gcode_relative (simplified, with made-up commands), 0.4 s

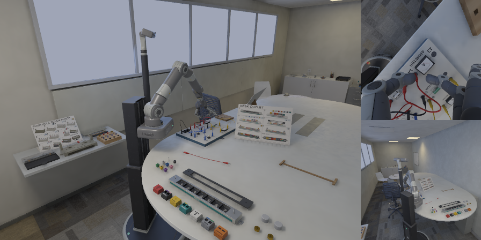R 336 554 86, 22 5 -97, 95 20 22, 21, tips 0 -24 158, 30 120 161, 0 21 160, -30 122 159. Base. Camera 686 -1408 798, -27 90 -35, 96 28 -2

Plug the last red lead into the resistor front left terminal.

G91 G1 X-0.4 Y1.0 Z60.2 A0.0 B0.0 C0.0 S20.3
M100 (index) 0.0 4.0 -4.2
M100 (ring) 0.0 -0.4 0.4
